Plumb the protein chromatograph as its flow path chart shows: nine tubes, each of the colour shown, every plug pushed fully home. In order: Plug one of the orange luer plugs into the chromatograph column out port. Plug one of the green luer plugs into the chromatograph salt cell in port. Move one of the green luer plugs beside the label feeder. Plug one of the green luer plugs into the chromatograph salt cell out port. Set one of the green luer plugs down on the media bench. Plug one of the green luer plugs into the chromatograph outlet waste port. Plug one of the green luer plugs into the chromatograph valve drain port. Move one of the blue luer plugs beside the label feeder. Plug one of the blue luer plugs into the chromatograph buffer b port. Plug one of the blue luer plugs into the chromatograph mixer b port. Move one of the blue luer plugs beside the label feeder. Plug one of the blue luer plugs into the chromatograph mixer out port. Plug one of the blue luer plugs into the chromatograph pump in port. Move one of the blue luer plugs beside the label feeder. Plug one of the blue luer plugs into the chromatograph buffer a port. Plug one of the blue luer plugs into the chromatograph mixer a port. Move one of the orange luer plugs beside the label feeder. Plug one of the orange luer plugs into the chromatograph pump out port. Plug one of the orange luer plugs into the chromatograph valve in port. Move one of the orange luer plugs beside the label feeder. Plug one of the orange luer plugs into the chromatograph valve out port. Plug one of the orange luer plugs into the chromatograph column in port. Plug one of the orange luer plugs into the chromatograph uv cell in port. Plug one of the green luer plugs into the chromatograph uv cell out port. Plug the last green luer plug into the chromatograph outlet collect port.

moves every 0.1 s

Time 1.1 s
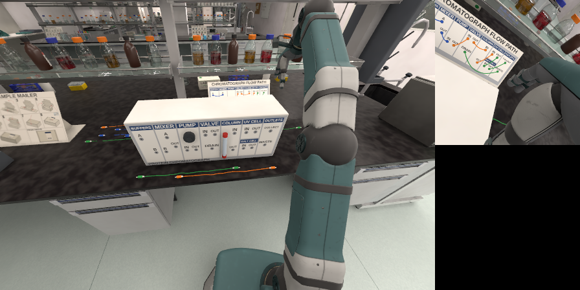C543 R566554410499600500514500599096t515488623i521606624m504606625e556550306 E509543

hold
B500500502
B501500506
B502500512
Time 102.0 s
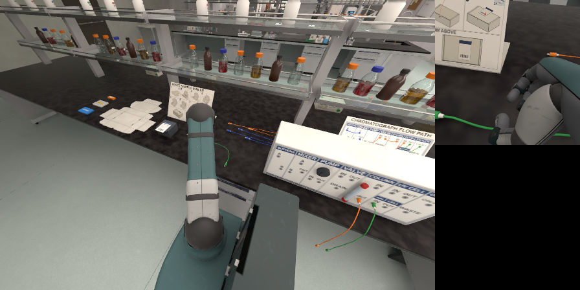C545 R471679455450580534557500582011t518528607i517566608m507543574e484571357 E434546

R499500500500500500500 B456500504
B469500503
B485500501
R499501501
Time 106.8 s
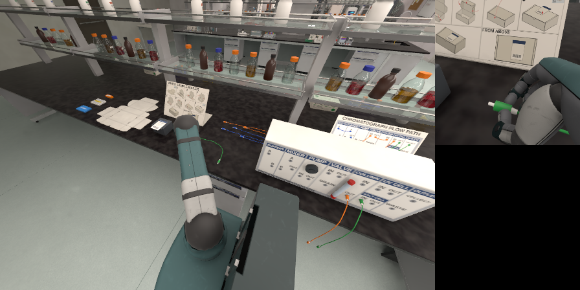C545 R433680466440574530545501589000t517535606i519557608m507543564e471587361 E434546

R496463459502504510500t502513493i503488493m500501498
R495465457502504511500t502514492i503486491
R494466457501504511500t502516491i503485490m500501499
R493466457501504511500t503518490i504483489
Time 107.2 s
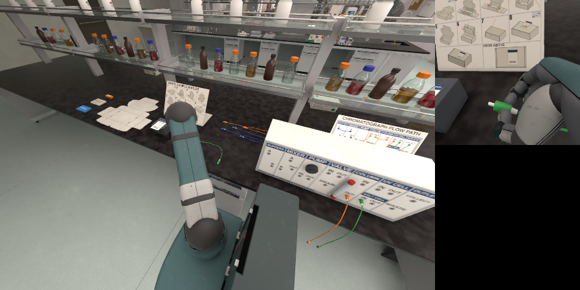C545 R432664448431563536551506586001t517535606i519557608m507545563e472567350 E434546

R494466457501503511500
R495465458501503512500
R497463460501504512500
R500461462501504512500
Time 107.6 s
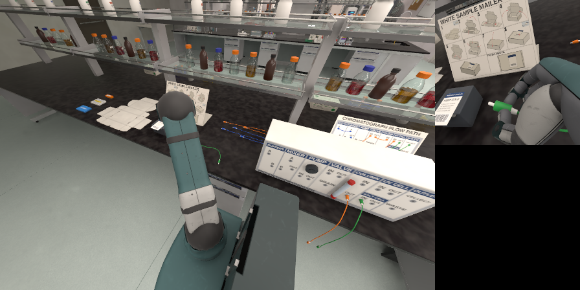C545 R431650433425551541553512584001t518535606i518556608m507545563e474552337 E434546

R504459465501504512500
R507457468501505513500
R510455472501506513500
R513454476501506513500
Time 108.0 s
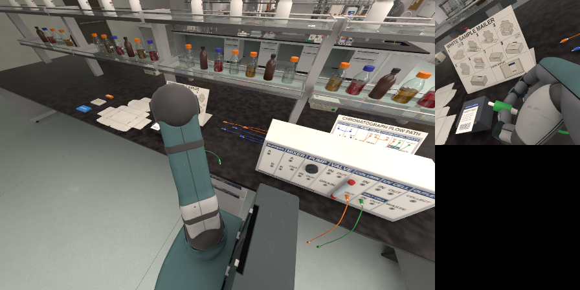C545 R436629419419534548557522579001t518535606i518556608m507545563e479540320 E434546

R517454480500507512500
R519454483500507512500
R521453485501507512500
R522453487501508512500
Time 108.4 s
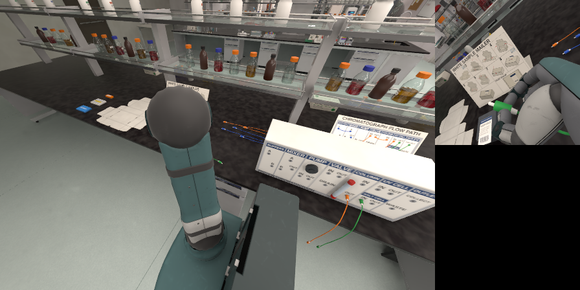C545 R444609412420520557560532573001t518535606i518556608m507545563e487533300 E434546

R518452487500507512500
R513451487500505512500
R501451487500503512500t502516491i504485490
R489452488499500512500t502517490i504484489
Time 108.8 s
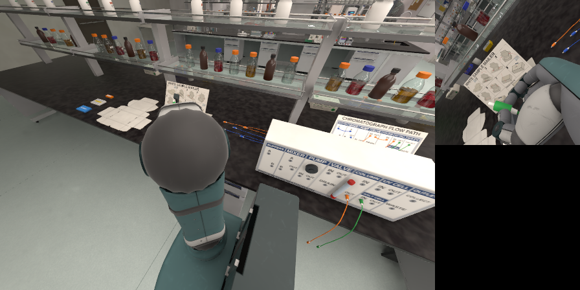C545 R448588407422505562558543569001t518535606i518556608m507545563e492531282 E434546

R476456490498497510500t502516491
R467460491498495509500t501512494i502488493m500501499
R463465491497494508500t501508496i502492495
R462470492497493507500t501510495i501490494
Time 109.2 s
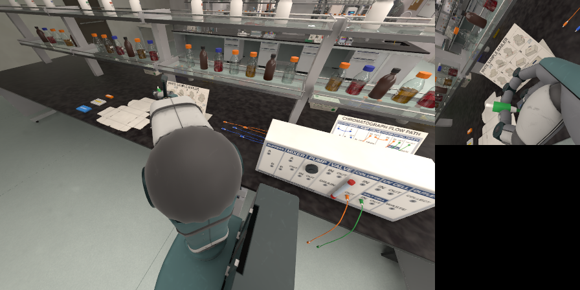C545 R434571403418497557547553571001t516535607i522556608m507546562e496532274 E434546

R468476493498494505500t502512493i497489493
R476482495499496504500t503514492i500487492m500500501
R486490496499497502500t503513492i500488492
Rt503509495i501492495m499500500
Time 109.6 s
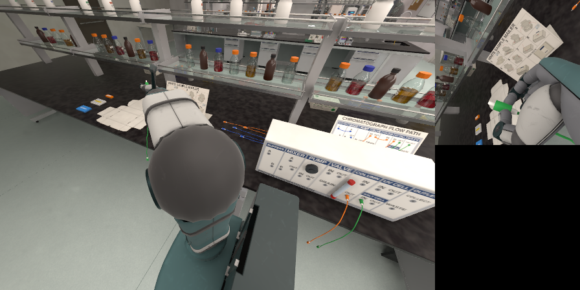C545 R426565400415495552541556572001t517535606i519556608m507546563e496532275 E434546

Rt502508496i501492496
hold
hold
hold
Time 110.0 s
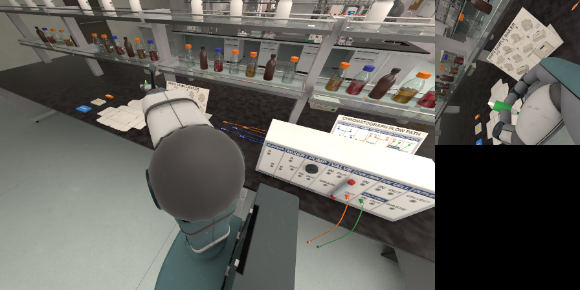C545 R426565400415495552541556572001t517535606i518556608m506546562e496532275 E434546

hold
hold
hold
hold
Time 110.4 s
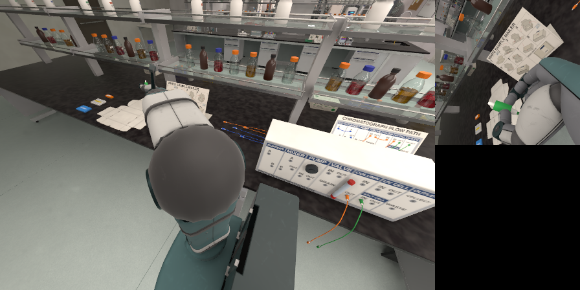C545 R426565400415495552541556572001t517535606i518556608m506546562e496532275 E434546

hold
hold
hold
hold
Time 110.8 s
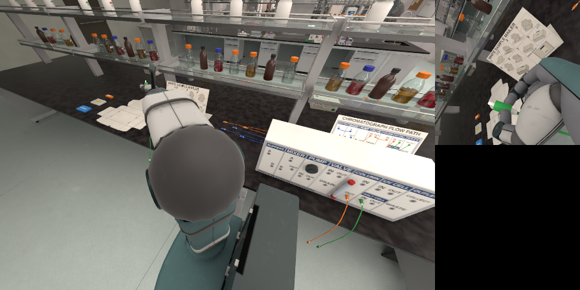C545 R426565400415495552541556572001t517535606i518556608m506546562e496532275 E434546

hold
hold
hold
hold
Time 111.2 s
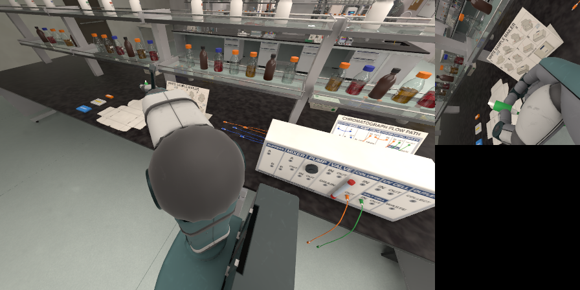C545 R426565400415495552541556572001t517535606i518556608m506546562e496532275 E434546

hold
hold
hold
hold
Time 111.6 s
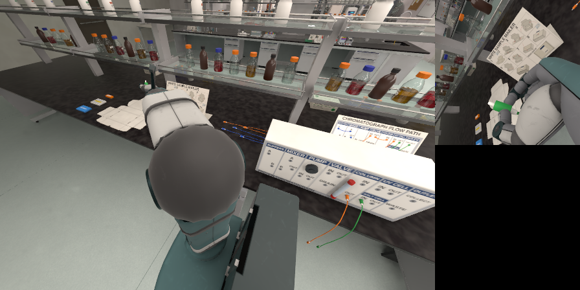C545 R426565400415495552541556572001t517535606i518556608m506546562e496532275 E434546

hold
B497500500
B490500500
B480500500
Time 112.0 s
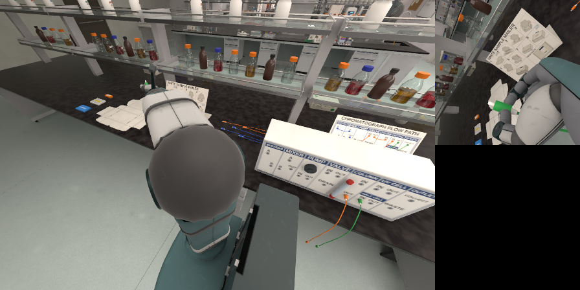C545 R426565400415495552541556572001t517535606i518556608m506546562e496532275 E434546

B470500501
B462500501
B454500501
B447500500
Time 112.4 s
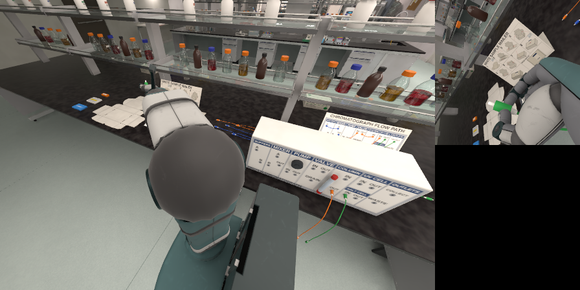C545 R426565400415495552541556572001t517535606i518556608m506546562e494532276 E434546

B441500500
B436500500
B432500501
B430500501
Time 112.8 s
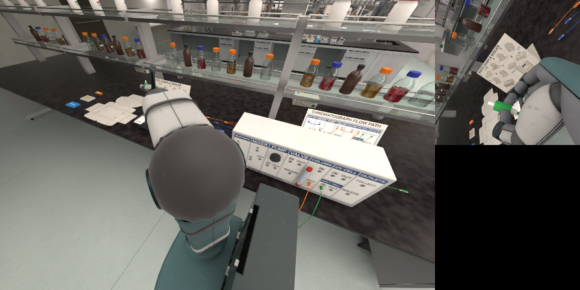C545 R426565400415495552541556572001t517535606i518556608m506546562e493532276 E434546

B429500501
R500500501500500500500 B430500500
R500500500 B432500500
B435500500
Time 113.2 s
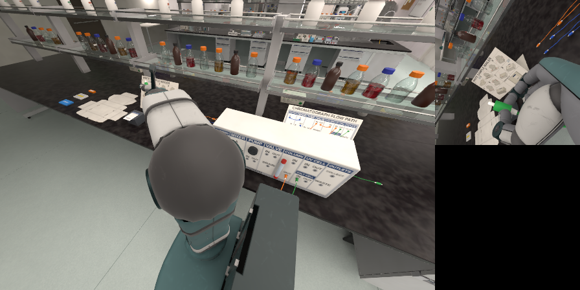C545 R426565400415495552541556572001t517535606i518556608m506546562e493532276 E434546

B438500500
B444500500
B451500501
B459500501
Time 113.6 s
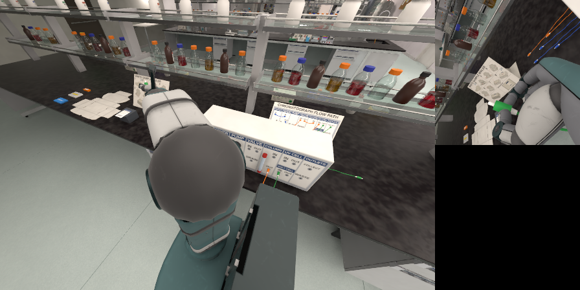C545 R426564400415495552541556572001t517535606i518556608m506546562e494532276 E434546

B468500500
B477500500
B486500500
B494500500
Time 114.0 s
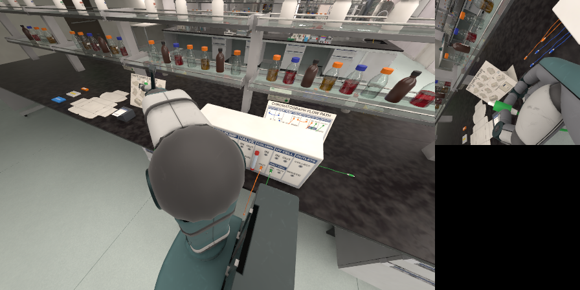C545 R426564400415495552541556572001t517535606i518556608m506546562e496532275 E434546

B493500499
B485500499
B475500499
B466500500
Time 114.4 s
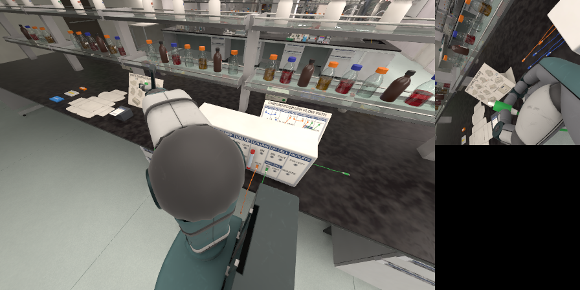C545 R426565400415495552541556572001t517535606i518556608m506546562e495532275 E434546

B457500499
B450500499
B443500499
B438500499
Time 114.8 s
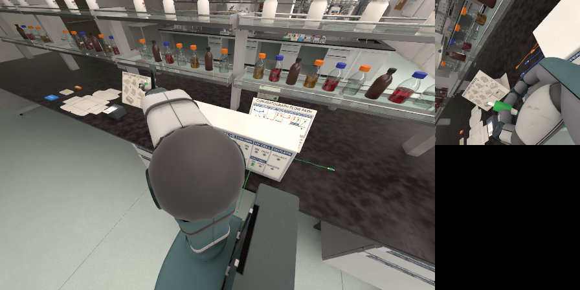C545 R426565400415495552541556572001t517535606i518556608m506546562e494532276 E434546

B433500498
B431500498
B430500498
B430500498
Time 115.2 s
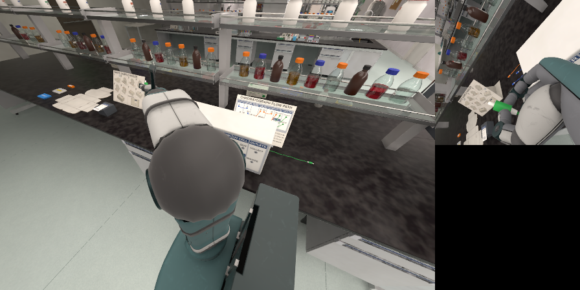C545 R426565400415495552541556572001t517535606i518556608m506546562e493532276 E434546

B431500498
B434500499
B439500499
B445500499
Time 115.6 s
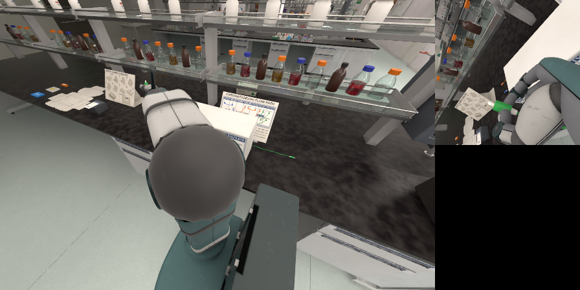C545 R426564400415495552541556572001t517535606i518556608m506546562e493532276 E434546

B451500499
B459500499
B468500499
B477500499
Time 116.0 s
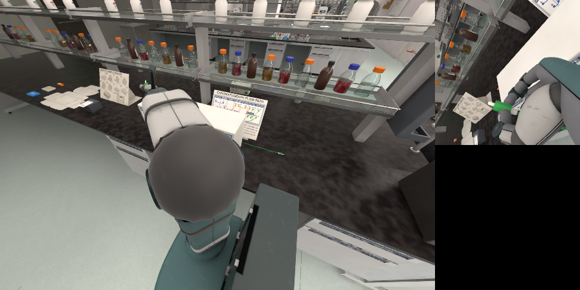C545 R426564400415495552541556572001t517535606i518556608m506546562e495532275 E434546

B486500500
hold
hold
hold
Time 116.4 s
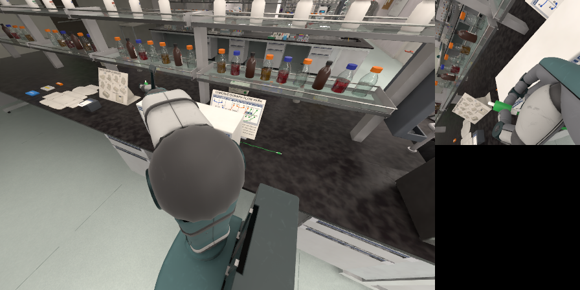C545 R426565400415495552541556572001t517535606i518556608m506546562e497532275 E434546

hold
hold
hold
hold
